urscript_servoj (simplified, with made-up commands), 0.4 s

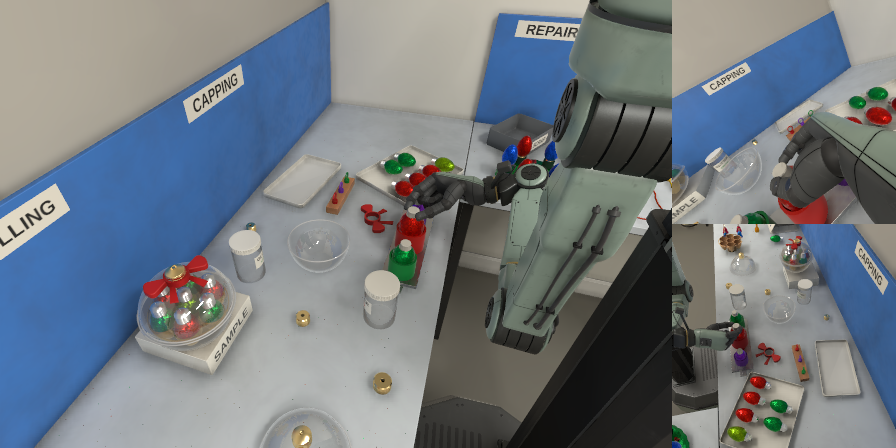R joints 96 1 109 74 -104 2, 284 -325 121, 67 61 -42, 67 -74 -1, 11, tips 20 35 148, 22 77 150, 8 54 76, -14 52 68. Torso joints 608. Base. Camera 275 452 713, 20 -74 -64, -97 -25 -1
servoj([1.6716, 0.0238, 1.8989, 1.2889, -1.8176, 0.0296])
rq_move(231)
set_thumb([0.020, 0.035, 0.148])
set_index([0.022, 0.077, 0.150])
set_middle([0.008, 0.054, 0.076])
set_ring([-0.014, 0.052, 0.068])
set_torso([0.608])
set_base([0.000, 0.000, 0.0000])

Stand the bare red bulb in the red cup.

servoj([1.6707, 0.0189, 1.8834, 1.2801, -1.8101, 0.0068])
rq_move(255)
set_thumb([0.022, 0.043, 0.147])
set_index([0.022, 0.067, 0.148])
set_middle([0.008, 0.054, 0.075])
set_ring([-0.014, 0.051, 0.068])
set_base([0.000, 0.000, -0.0002])
